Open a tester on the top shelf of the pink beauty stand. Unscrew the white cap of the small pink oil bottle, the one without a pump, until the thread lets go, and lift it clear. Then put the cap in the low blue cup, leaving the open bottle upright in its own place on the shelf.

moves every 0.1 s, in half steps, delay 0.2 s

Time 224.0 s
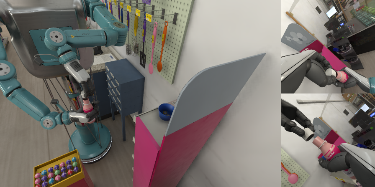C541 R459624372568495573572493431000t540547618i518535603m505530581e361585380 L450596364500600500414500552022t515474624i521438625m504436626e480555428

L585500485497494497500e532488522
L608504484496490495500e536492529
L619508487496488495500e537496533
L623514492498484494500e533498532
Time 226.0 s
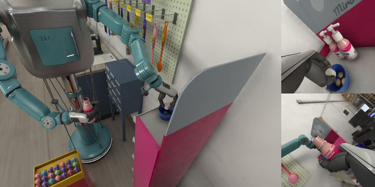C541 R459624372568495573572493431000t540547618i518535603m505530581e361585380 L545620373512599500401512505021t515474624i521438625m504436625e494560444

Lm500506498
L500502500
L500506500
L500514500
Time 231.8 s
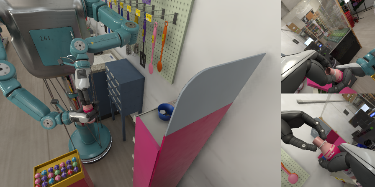C541 R459624372568495573572493431000t540547618i518534603m505530581e361585380 L450606364504599490468510594019t515471624i521436625m504439626e494557442

Lt500496499i500503499m501502499
Lt500491498i500505498m500504498
Lt501490498
Li500506499m500505499
Lt501491498
Li499506498
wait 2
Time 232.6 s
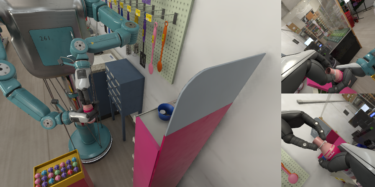C541 R459624372568495573572493431000t540547618i518534603m505530581e361585380 L450606364504599490468510594016t515470624i521438625m504440626e494557442

Rt510483501i502506508m500504512
Rt514477499i503514511m500507514
Rt514472498i503514511m500508514
Rt513470495i502516509m500510513
Rt499473500i499517508m500511513
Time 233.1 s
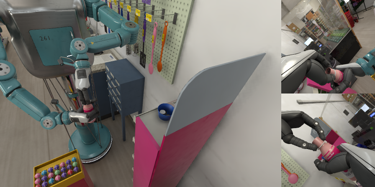C541 R459624372568495573572493431000t551530618i521544612m505535593e361585380 L450606364504599491468510594016t516470624i521438625m504440626e494557442

Rt490484504i499518507m499512512 L500498500
Rt486495505i499519505m500514511
Rt490502504i500519503m500515510
Rt494503502i500517502m500516509
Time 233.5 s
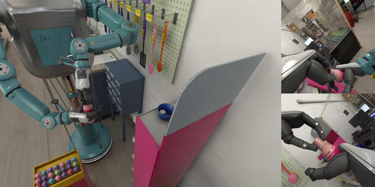C541 R459624372568496573572493431044t548501620i521569623m505551611e361585379 L450606364504599490468510594016t516470624i521438625m504440626e494557442

Ri500512501m499517507
Ri500507501m499518506
Rm499518504
Rm500514503 L500496500
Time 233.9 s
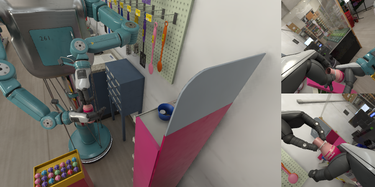C541 R459624372568496573573493431059t542504622i521586625m504570620e361585379 L450606364504599490468510594016t516470624i521438625m504440626e494557442

R495500497m500509503 L500486500
R491500492m500504502 L501470498502498501500
R487500485 L501448496504496501500
R487500483 L501426496506496500500t499490497m500505498e497454482
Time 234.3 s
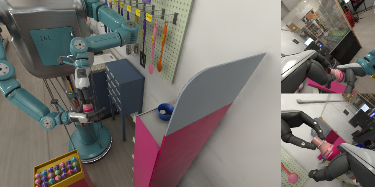C541 R458624371568496573572493431069t541504622i521588626m504588625e360585379 L450603364503600491467509594016t516470624i521438625m504440626e494556442

R486500481 L501416496509496501500t499488496i500507498e497444482
R486500481 L506414492509494501500t500487496i500508498m501506497
R488500487 L533430484506490500500t500486496
R491500490 L563450473504486501500
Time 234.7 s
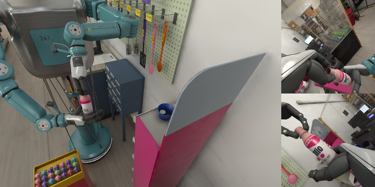C541 R455624367568496573572493431069t542504622i521588626m504588626e360585379 L451587362503600497464504593016t516470624i521438625m504440626e493546438

R496500493 L589478462502484501500
L602500458500482500500
L608508457499480498500
L610510456499480498500e500496500
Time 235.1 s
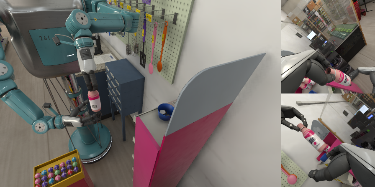C541 R454624366568496573572493431069t542504622i521588626m504588626e360585378 L465581357502600499455502589016t516470624i521438625m504440626e494542439

L608510457500482500500
L607508461500484500500
L606508470498486499500
L607510480498488499500
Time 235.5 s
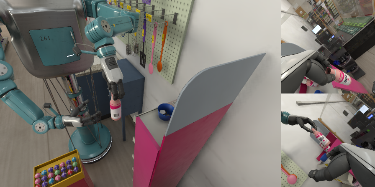C541 R454624366568496573572493431069t542504622i521588626m504588626e360585378 L491583347502600500442501581016t516470624i521438625m504440626e493542438

L603510489
L602508498499498498500
L597512504
L588518507
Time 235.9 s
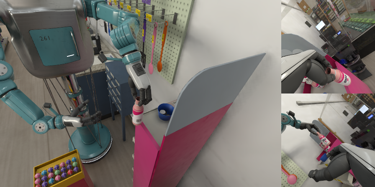C541 R454624366568496573572493431069t542504622i521588626m504588626e360585378 L513585344502600500438501578016t516470624i521438625m504440626e492543436

L556538504
L523558501498500499500
L502568499497500497500
L498566501e499528504
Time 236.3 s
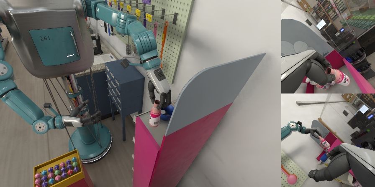C541 R454624366568496573572493431069t542504622i521588626m504588626e360585378 L526591345502600500438501578016t516470624i521438625m504440626e490544435

L496552499
L496534499
L496518499
R498500501 L498506501
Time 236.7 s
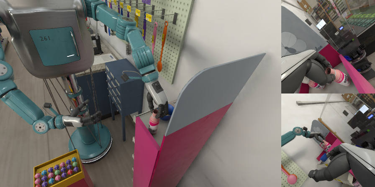C541 R454624366568496573573493431069t542504622i521588626m504588626e359585378 L525604345504600499438503578016t516470624i521438625m504440626e489550435

hold
hold
L500500500498500501500
L498504499
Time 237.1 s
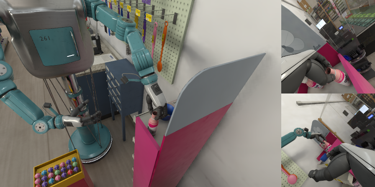C541 R454624366568496573572493431069t542504622i521588626m504588626e359585378 L525605345504600499438503578016t516470624i521438625m504440626e489551435

L493510498
L493512496498500501500
L493510498t501486496
L496506499
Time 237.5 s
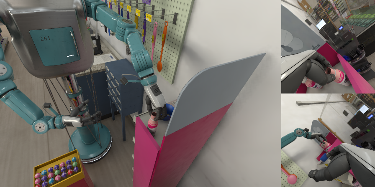C541 R454624366568496573572493431069t542504622i521588626m504588626e359585378 L524607345503600498438504578016t516470624i521438625m504440626e489552435

hold
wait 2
Lt500493499i500504499m500503499
Lt499500500i500501500m500501500
Lt500501500i500499500m500499500
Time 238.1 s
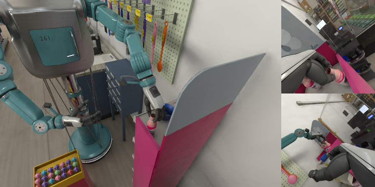C541 R454624366568496573572493431069t542504622i521588626m504588626e359585378 L524608345503600497438504578016t516470624i521438625m504440626e489553435

Lt500501500i500498500m500498500
L500500500t500501500i500497500m500497500
L500498500t500502500i500497500m500497500
L500490500t500508500i500492500m500490500
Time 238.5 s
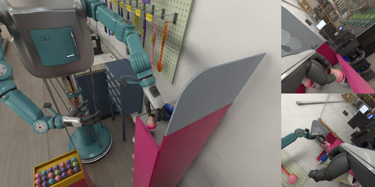C541 R454624366568496573572493431069t542504622i521588626m504588626e359585378 L524608345503600497438504578020t516472625i521436626m504438626e489553435

L500478500t500513500i500487500m500485500
L498460501t500513500i500487500m500486500
L492446500t499507500
L471442501
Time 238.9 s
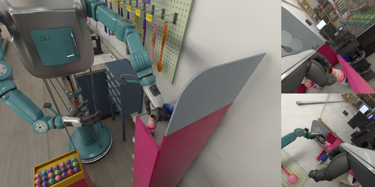C541 R454624366568496573572493431069t542504622i521588626m504588626e359585378 L523605345503600497438504578041t516482625i521425626m504425626e490551436

L446448500
L425456502
L415466503e508482506
L421474501
